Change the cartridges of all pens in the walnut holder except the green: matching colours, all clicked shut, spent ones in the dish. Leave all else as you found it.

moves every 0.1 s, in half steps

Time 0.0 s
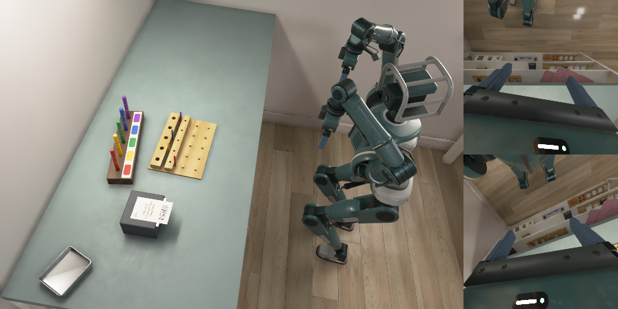C552 R629730527500600500463500407110e683711565 L603741458500600501463501407110e650721412

hold
R500496500 L500496500
R500488500e500488500 L500488500e500488500
R500478500e500476500 L500478500e500476498
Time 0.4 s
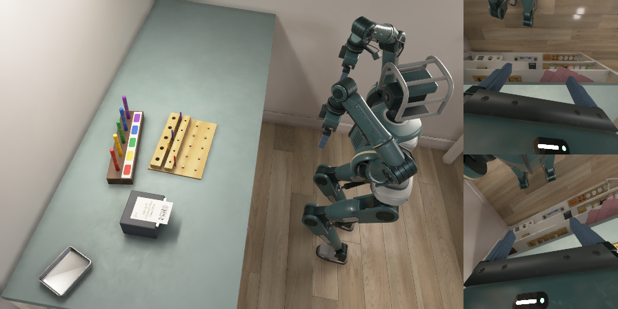C552 R629728527500600500463500407110e683710565 L603739458500600501463501407110e649721412

R500468500e502464502 L500468500e500464498
R500458500e500460500 L500458500e500460500
R500448500e500456492 L500448500e500454504
R500450500e503456488 L500450500e500454504
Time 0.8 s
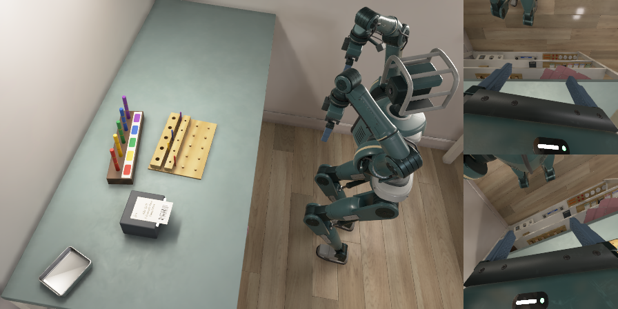C552 R629718527500600500463500407110e683702565 L603729458500600501463501407110e649712412

R500452500e509454483 L500452500e500456504
R500458500e502458498 L500458500e500458500
R500460500e498458504 L500460500e500458498
R500460500e498458502 L500458500e500458498
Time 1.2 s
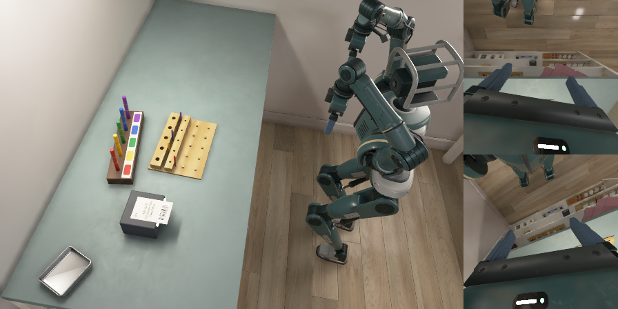C552 R629709527500600500463500407110e683693563 L603720458500600501463501407110e649703412

R500456500e506456494 L500456500e500458500
R500458500e500458502 L500458500e500458500
R500458500e498458504 L500460500e500458500
R500458500e500458502 L500460500e500458500
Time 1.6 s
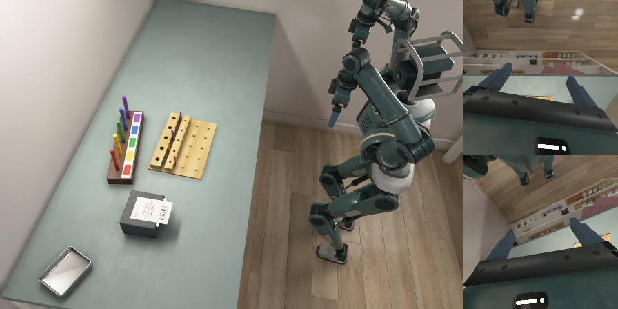C552 R629700527500600500463500407110e683684563 L603711458500600501463501407110e649694412

R500458500e502458498 L500458500e500458500
R500460500e500458498 L500458500e500458500
R500460500e496460504 L500460500e500458500
R500458500e502458498 L500458500e500458500
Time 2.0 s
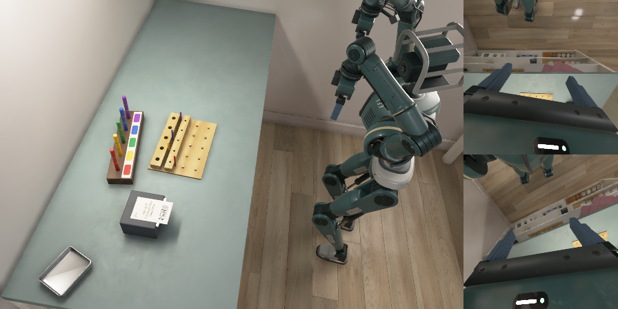C552 R629691527500600500463500407110e683675563 L603702458500600501463501407110e649685413

R500458500e500458500 L500458500e500458500
R500458500e498458502 L500458500e500458500
R500462500e493460512 L500462500e500458498
R500468500e495458514 L500468500e500460494
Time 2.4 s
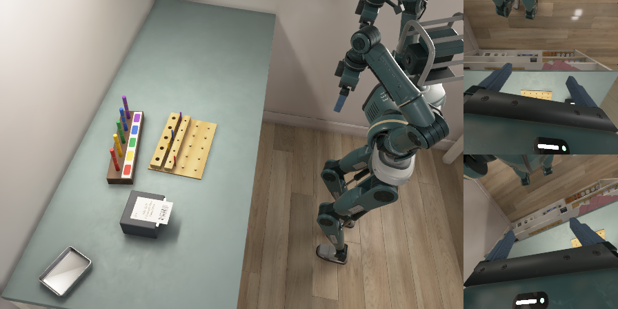C552 R630682527500600500463500407110e683666564 L603694458500600501463501407110e649676412

R500478500e501468510 L500478500e500470494
R500488500e502484504 L500490500
R500496500
hold
hold
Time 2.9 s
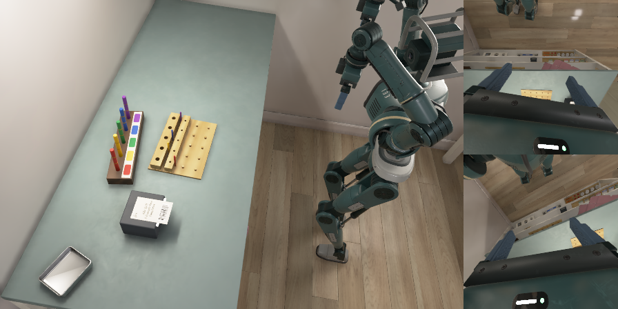C552 R629680527500600500463500407110e683662566 L603692458500600501463501407110e650672411

hold
hold
B502503499
B505507498
B508512497
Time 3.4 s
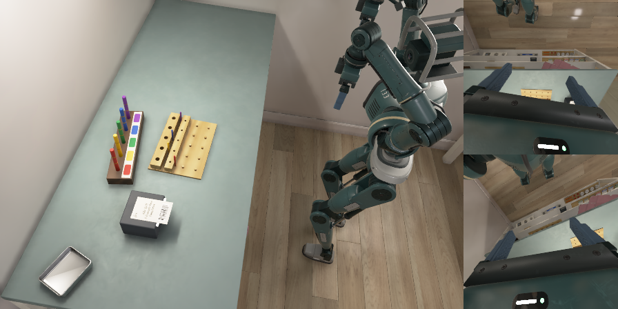C552 R628680526500600500463500407110e682662565 L601692458500600501463500407110e648672411

B510516497
B513520496
B515524495
B517527494
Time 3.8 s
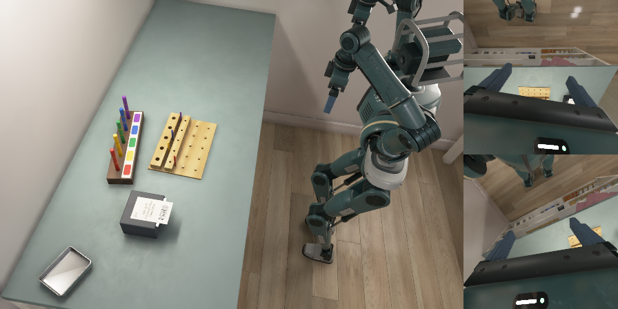C552 R620680521500600500462500408110e675662559 L592692453500600501462500408110e639672406

B519530493
B522533493
B523535493
B524536492
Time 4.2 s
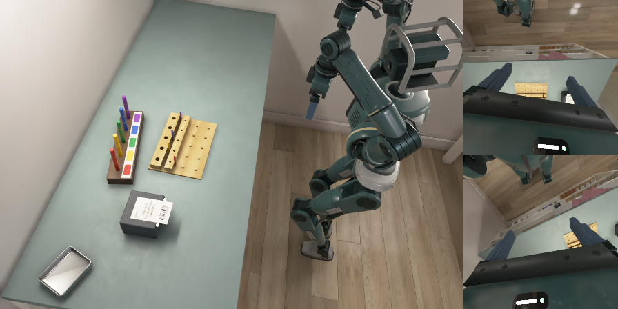C552 R606680513500600500460500409110e662662550 L577692445500600501460501408110e624672398

B524537491
B525539491
B525539492
B525539492
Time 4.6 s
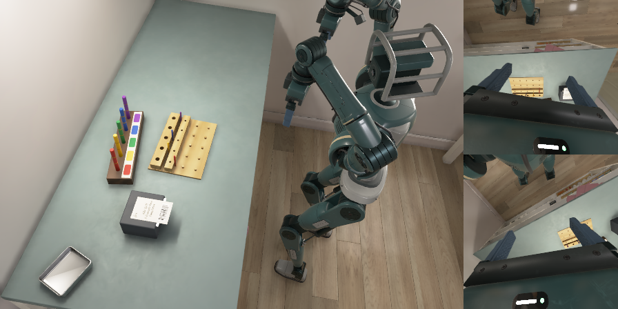C552 R590680504500600500457500410110e648662540 L559692437500600501458501409110e605672389

B525538492
B524537491
B523535492
B521532493
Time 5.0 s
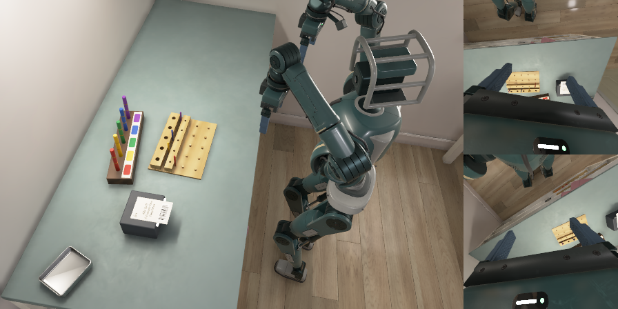C552 R575680496500600500455500411110e633662531 L543692430500600501455501411110e587672380

B520530494
B517527494
B515524494
B513520495
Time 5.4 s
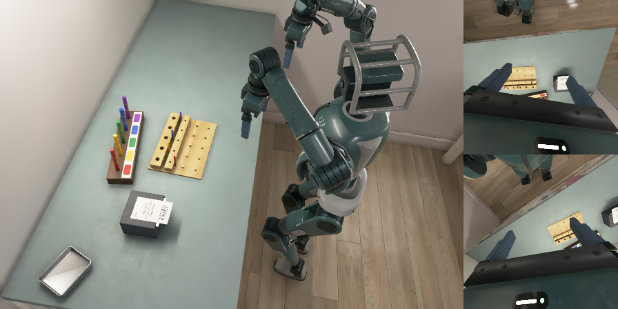C552 R564680490500600500454500411110e622662524 L531692425500600501454501411110e573672374

B511516496
B508512498
B505508498
hold
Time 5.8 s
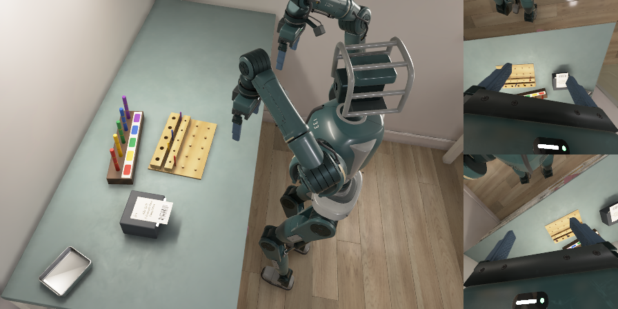C552 R559680488500600500453500412110e617662520 L525692423500600501453501412110e567672371

hold
hold
hold
hold
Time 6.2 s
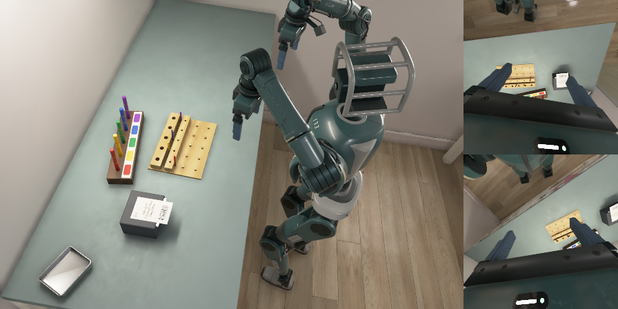C552 R560680488500600500453500412110e617662520 L526692423500600501453501412110e567672371

hold
hold
L500502500504498500500
L498504500510496499500
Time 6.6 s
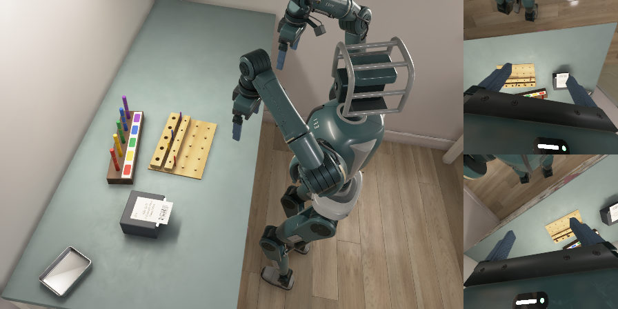C552 R560680488500600500453500412110e617662520 L526692423500600503454502411110e567672371

L496504498516492499500e511510481
L494504498522490499500e517512477
L492506498530488498500e516518469
L490506501536484496500e516524463
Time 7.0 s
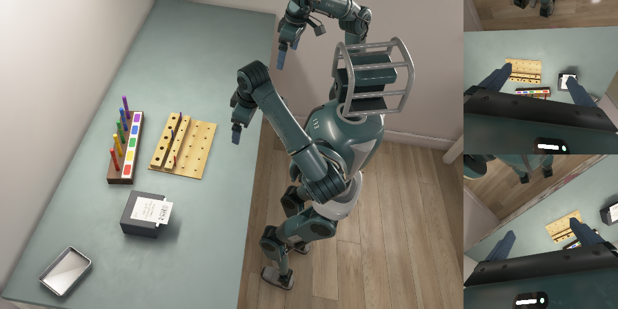C552 R560680488500600500453500412110e617662520 L524693423501598521461520410110e569675366

L488504501542482496500e518528459
L486500503546480496500e518534455
L482496505552478493500e518542453
L478492507557476489500e515548451
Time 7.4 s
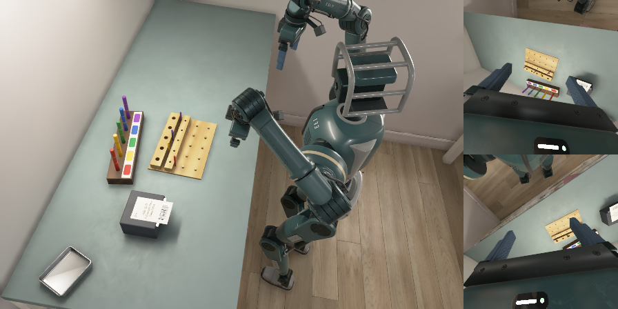C552 R560680488500600500453500412110e617662520 L521693424500584554476552418110e573682357

L474488507563474485500e513556451
L470480506567474480500e511562451
L466474504571474478500e506566454
L462470502573474472500e502572456
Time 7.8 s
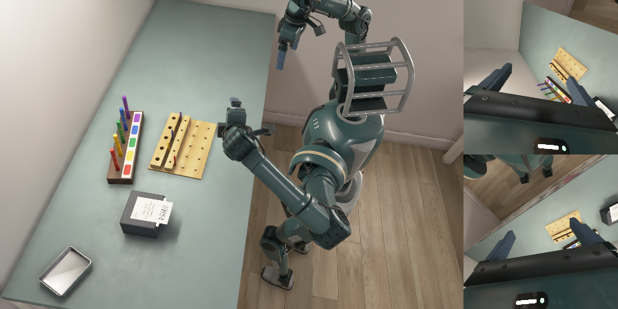C552 R560680488500600500453500412110e617662520 L514688425496548588501588452110e575695346

L456468500574476466500e494574462
L448468497576478462500e486576469
L442470495574480456500e479576475
L438476497569482450500e471576482
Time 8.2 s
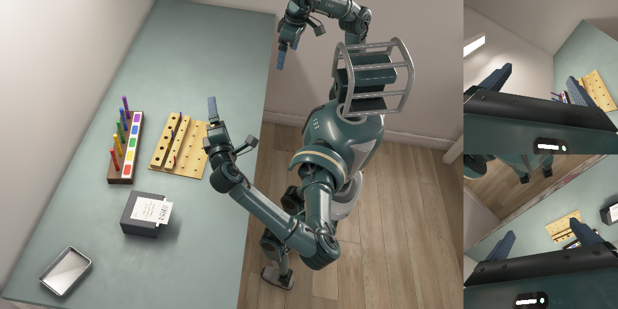C552 R560680488500600500453500412110e617662520 L503682425488498599534594506110e572711340

L432486502567486444500e465574488
L428498508563490439500e460564496
L427510518557494435500e456558502
L430522532549498433500e448554509
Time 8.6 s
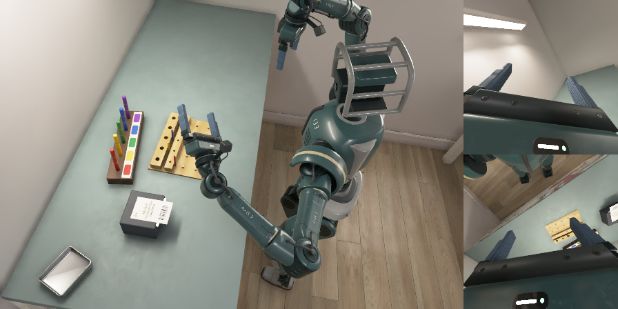C552 R560680488500600500453500412110e617662520 L488682428473465590569558543110e564725338

L434536546540500432500e449542513
L441548557532502432500e449530517
L452558569524504433500e449522521
L464564578516504433500e449516523
